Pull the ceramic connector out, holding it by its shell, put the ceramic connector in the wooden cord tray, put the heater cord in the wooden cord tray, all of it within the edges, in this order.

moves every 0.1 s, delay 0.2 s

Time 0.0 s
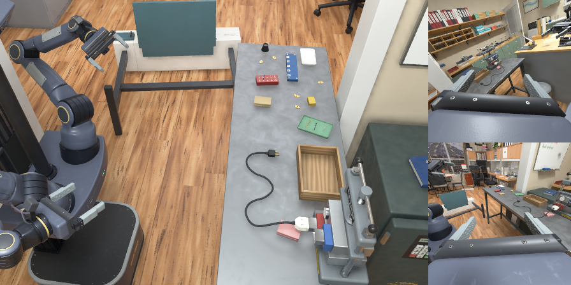C548 R416719401559520579581490442110e321694402 L413705534567507426431542441110e305736588

hold
R500498500 L500498500
R500492500e500493500 L500493500e500493500
R500485500e500484500 L500485500e500485500
R500479500e500479500 L501479500e500479500
R500475500e499480500 L501475500e501477499
R501475500e499480500 L500475500e501477499
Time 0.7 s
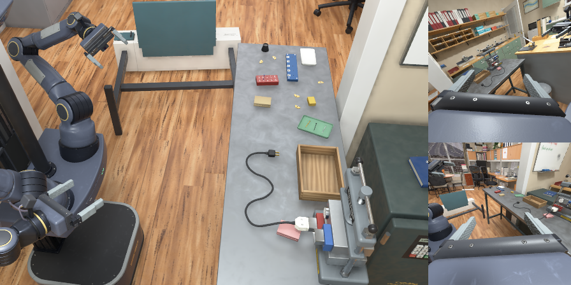C548 R416715401559520579581490442110e321691402 L413700534567507426431542441110e305733588

R500478500e500479500 L500478500e500479500
R500480500e500479500 L500480501e500480500
R500480501e500479500 L500480501e500480500
R500479501e500479500 L500479500e500479500
R500480500e500480500 L500480500e500480500
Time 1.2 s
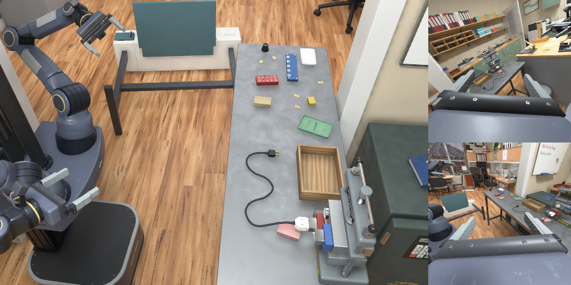C548 R416702401559520579581490442110e321680402 L413687534567507426431542441110e306720588

R501480500e500480500 L500479500e500480500
R501480500e500480500 L501480500e500480500
R500482500e501479500 L501483500e500481501
R500488500e501481500 L500489500e499486501
L500494500
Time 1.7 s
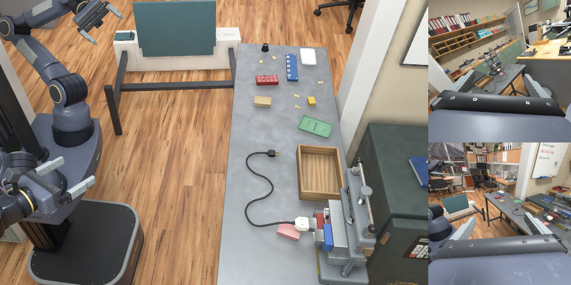C548 R416691401559520579581490442110e321668402 L414676534567507426431542441110e306709588

L500499500
hold
hold
hold
hold
B505500500
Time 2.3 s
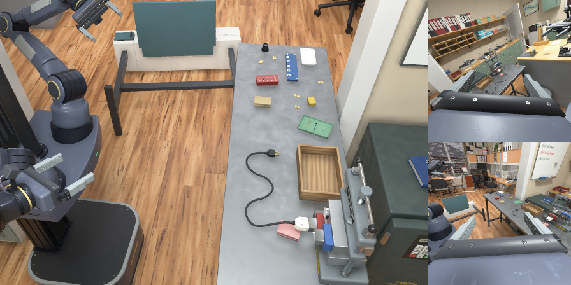C548 R416689401558520579581490442110e321664402 L413674534567507426431542441110e305705588

B514501501
B524502502
B533503503
B541504503
B550505503
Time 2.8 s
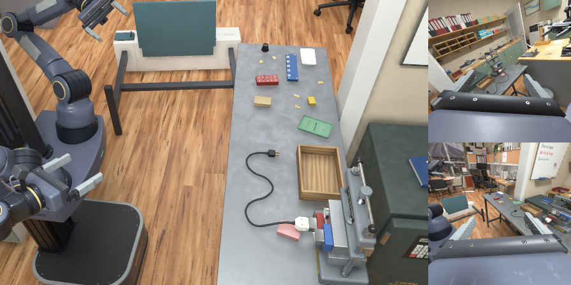C548 R424689401558519579581490443110e328664401 L420674534567507426431542441110e311705588

B556505504
B561506504
B563506504
B567506505
B567506505
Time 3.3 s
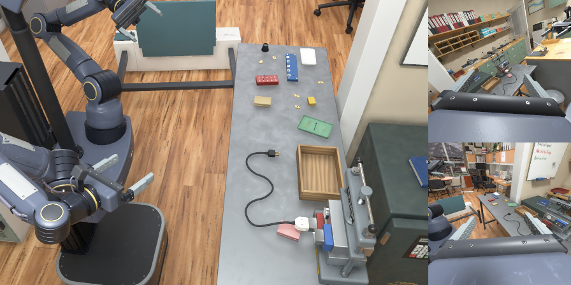C548 R455689401557520580582490444110e357664400 L450674534568507427432542440110e337705586

B567506505
B564506505
B560505504
B555505504
B548504504
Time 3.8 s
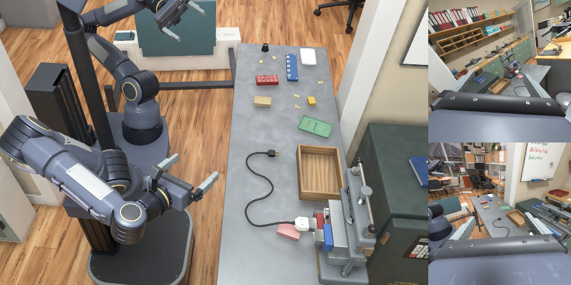C548 R493689402556520581583490445110e395664399 L485674535570507429433542439110e372705585

B542504503
B533503502
B523502502
B513501501
hold
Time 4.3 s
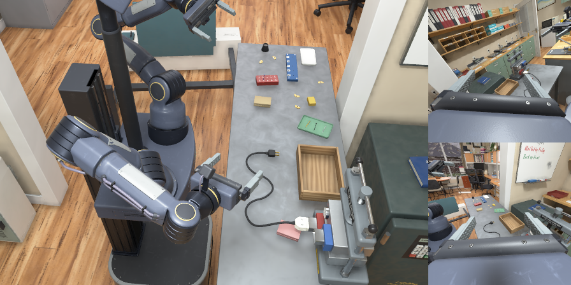C548 R518689403555520581584490446110e421664399 L508674536570507429434542438110e396705584

hold
hold
hold
hold
R507505499500501501460
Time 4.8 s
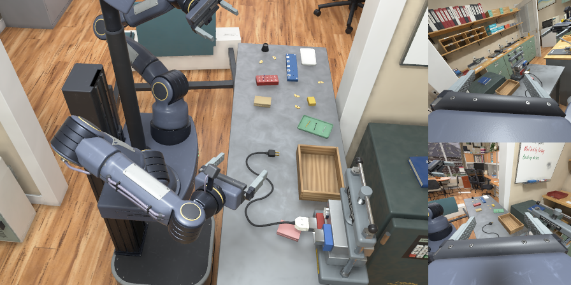C548 R519689403555520581584490446110e424664399 L509674536571507429434542438110e399705584

R514510498501503502460
R523518496501505504460
R530524494501506505500
R537530494501508506460
R540533494501510507471
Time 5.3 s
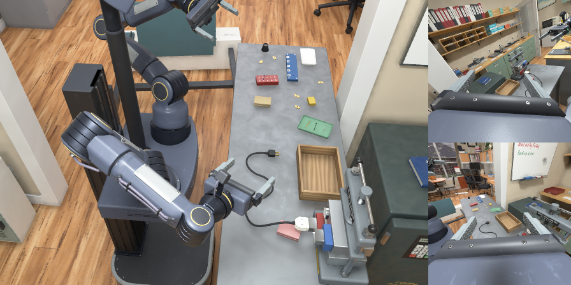C548 R526695401558521579581494442098e430661400 L509674536571507429434542438110e399705584

R540536494501511508500
R539537495500512508500
R537537496499513509500
R534538498499514509500
R531540500499515509500e530503512
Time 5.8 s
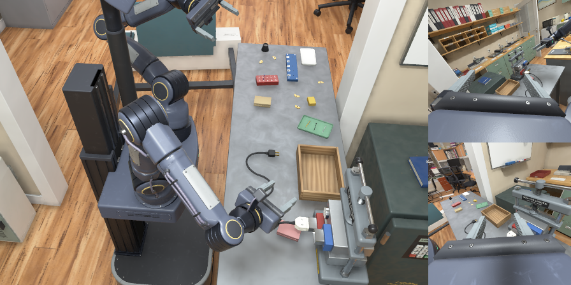C548 R548714398569529567568505427062e461656408 L510674536571507430434542438110e399705584

R527538501498516509500e524503514
R522535504497516509500
R517534505497516509500
R511531507496516509500
R507530508495516510500
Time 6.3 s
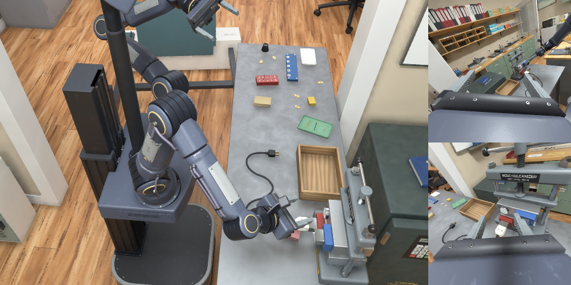C548 R563735399578544545544513411062e476658415 L510674536571507429434542438110e399705584

R502527509495515509500
R498527511495515509500e502497519
R495525512495515509500e502497522
R492523512494515508500e501498525
R489521512494514508500e502499528
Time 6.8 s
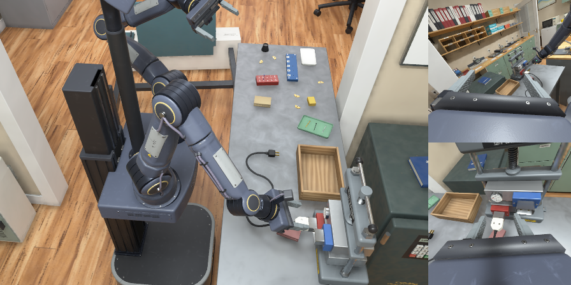C548 R566751404578560517514509401062e478657423 L510674536571507429434542438110e399705584

R488517512495512507500e503501531
R491512509496509505500
R494507505497506503500
R496504502499503502500
hold
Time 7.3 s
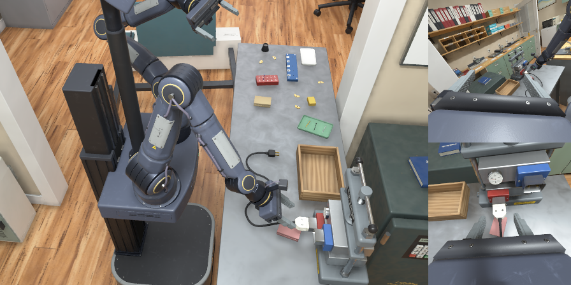C548 R561760410571570494491501400062e480657438 L510674536571507429434542438110e399705584

hold
hold
R504503499
R508507499
R513512498
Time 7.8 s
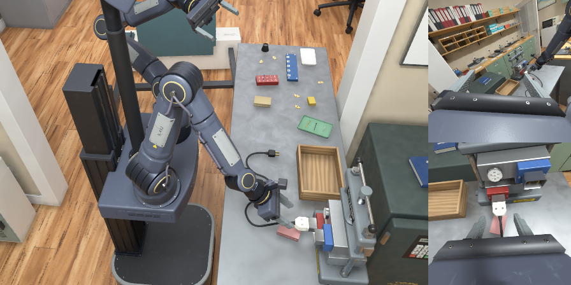C548 R560761410570571493490500401062e480657440 L510674536571507429434542438110e399705584

R516515498500499499500
R516516497
R514514498
R511511498500500500500
R508508499
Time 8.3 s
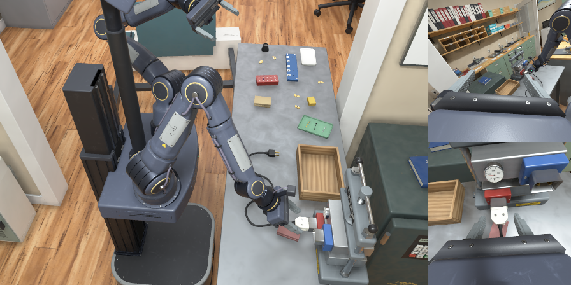C548 R568769409571570493490500400062e492663445 L510674536571507429434542438110e399705584

R504504499
hold
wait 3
R499499499
R499498499
hold
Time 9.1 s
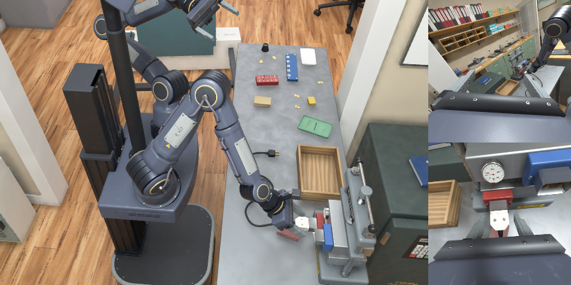C548 R571772409571570493490500400062e498667447 L510674536571507429434542438110e399705584

hold
hold
R499500499500500500460
R499500499500500500460
R499500500500500500460
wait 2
R500499499500500500460
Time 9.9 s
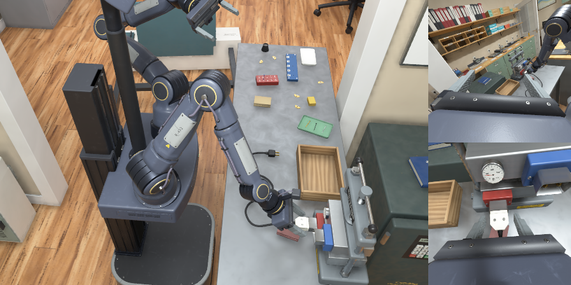C548 R571771409571571493491500400057e498667446 L510674536571507429434542438110e399705584

R500499499500500500462
hold
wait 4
R496500499
R493500499
R487500500
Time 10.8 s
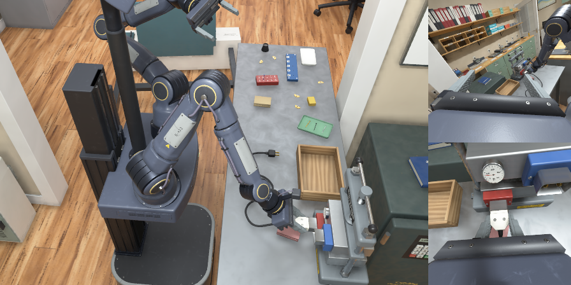C548 R571771409570571493491500400037e498667446 L510674536571507429434542438110e399705584

R481500500
R472500501
R467500502
R474500501
R484501501
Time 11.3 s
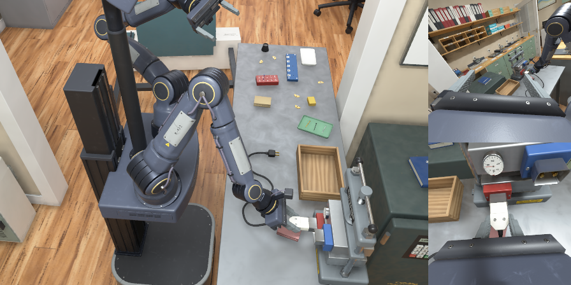C548 R564771410571570494491500400037e496666448 L510674536571507429434542438110e399705584

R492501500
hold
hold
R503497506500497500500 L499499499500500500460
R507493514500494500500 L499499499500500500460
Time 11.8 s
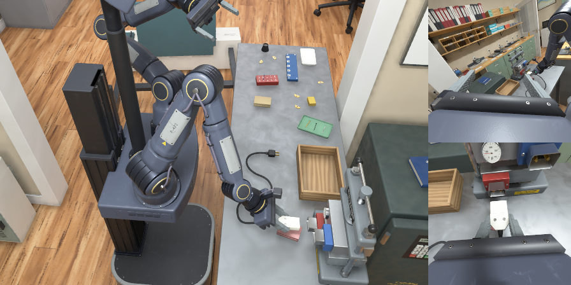C548 R558772410570571493491500400037e493664449 L510674536570507429434542438110e399705584

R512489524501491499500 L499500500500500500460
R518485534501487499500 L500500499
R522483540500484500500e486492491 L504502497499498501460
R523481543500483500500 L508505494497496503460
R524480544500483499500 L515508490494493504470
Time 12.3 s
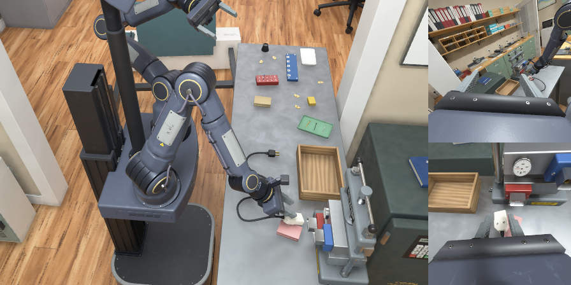C548 R565766423571570505507500400034e488661446 L510674536571507430434542438086e399705584

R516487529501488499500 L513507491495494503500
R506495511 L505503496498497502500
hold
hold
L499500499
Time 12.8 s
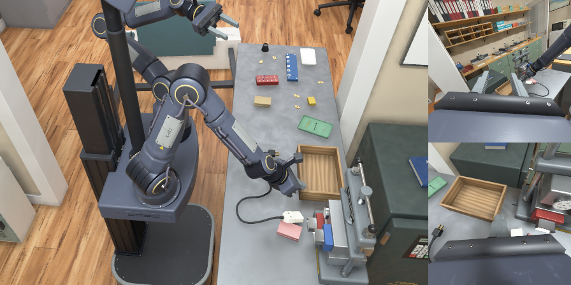C548 R573760438569570520528500404000e485659442 L515677533576507435437534430049e398701581

hold
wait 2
R497502497498500501540
R493504494495501501540
R488507491493502502540
R484510488490502504540
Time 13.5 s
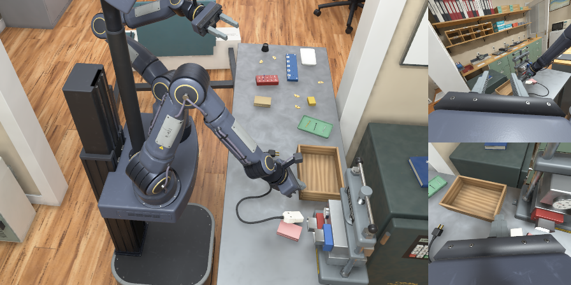C548 R573760437568570520528500404000e485659442 L515677533576507435437534430049e398701581

R481513484487503505540
R479515482486504505532
R481514483487503504500
R483511486488502504500
R487508489491502503500
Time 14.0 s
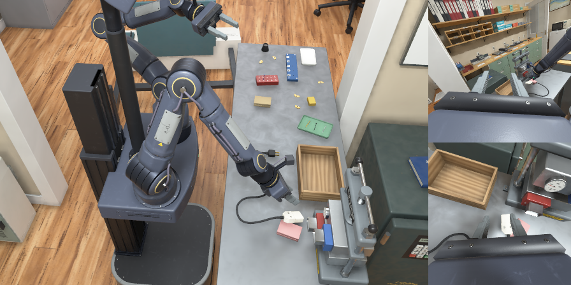C548 R564766430564577501524482405052e483659449 L515677533576507435437534430049e398701581

R492505493495502502500
R495503496497501501500
hold
hold
hold
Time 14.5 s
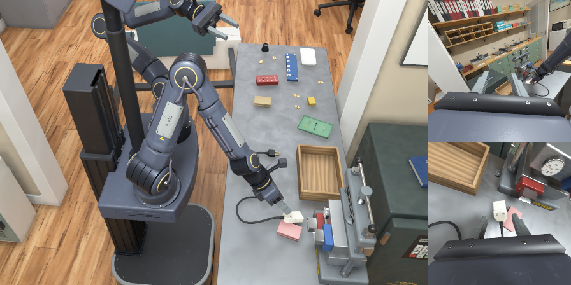C548 R558770425560579488522469407055e483662459 L515677533576507435437534430049e398701581

R503507498500500500493
R507515496500499500500
R510521494
R512524493501499500500
R511521494
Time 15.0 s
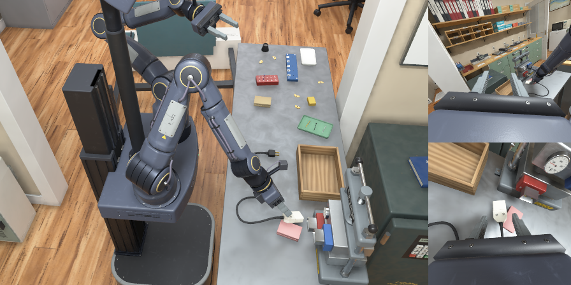C548 R559774425560579488523469408055e488666464 L515677533576507435437534430049e398701581

R507515496
R503507498500500500500
hold
hold
R499499499500500500460
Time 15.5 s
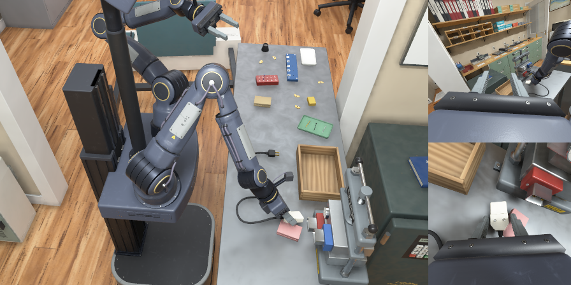C548 R564783423560579489523470408048e499676468 L515677533576507435437534430049e398701581

R499500499500500500460
R500500500500500500460
hold
hold
R499499499500500500462
hold
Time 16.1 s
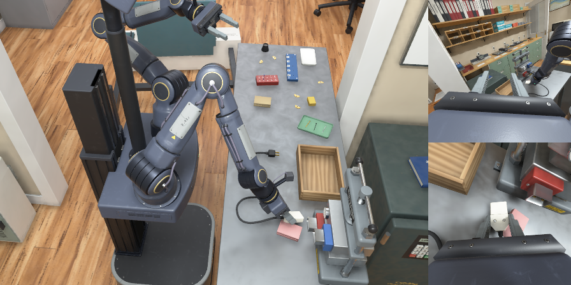C548 R565783423560580489523469408038e499676468 L515677533576507435437534430049e398701581

hold
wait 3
R500494501503499498500
R500486502505498497500
R500477504508497495500
R501468507511496493500
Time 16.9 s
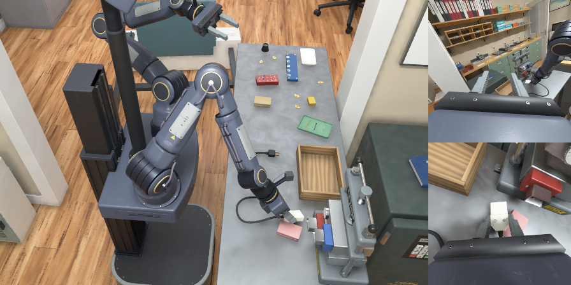C548 R565782423561579491524472407037e499675467 L515677533576507435437534430049e398701581

R504462513513494493500
R509461520514493493500e474475464 L500500498
R517466530512491496500e481485476 L503501495498498501500
R523474539509490499500e491493489 L508504491496496503500
R526480544506490501500e499499499 L515507484494494505500
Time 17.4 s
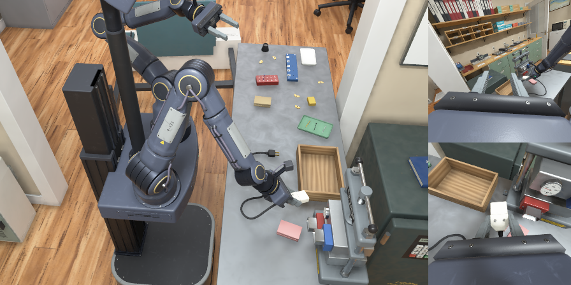C548 R568763431569571515531489406037e487662451 L515677532576506435438534430049e398701581

R527483545504489501500e506504507 L521510478492491506500
R528486545503487501500e512509512 L525515473491489508500
R527489544503485501500e517512514 L526519472491488509500
R527492543502484501500e521515514 L526525471491488510500
R526494542501483501500e524518512 L526529472491488510500
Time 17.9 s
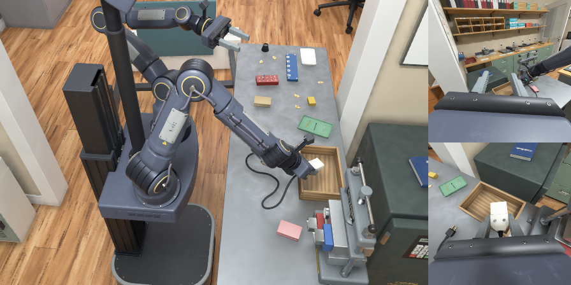C548 R583754455562570536552498415037e488662451 L526683521585508447447516417049e401691575

R526495540500482500500e525520510 L525534473493488511500
R525496539500481500500e527523509 L523539474494489512500
R524497537500481500500 L519542477496490512500
R524496538500482500500 L517546479498491512500
R524496538500482500500 L515548481500492512500
